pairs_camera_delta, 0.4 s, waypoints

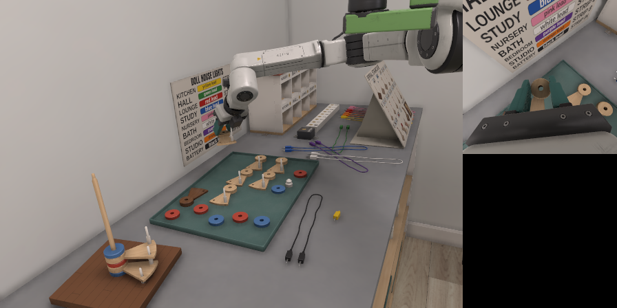R -28 -83 1125, -28 46 84, 86 -27 43, 38. Base. Camera 509, -10 -92 -38

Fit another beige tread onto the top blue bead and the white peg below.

position x=-46 y=+0 z=-94 rotation rx=-2.4 ry=-22.9 rz=-9.1 grip=-8 | base forward=+0 left=+0 turn_left=+0.0
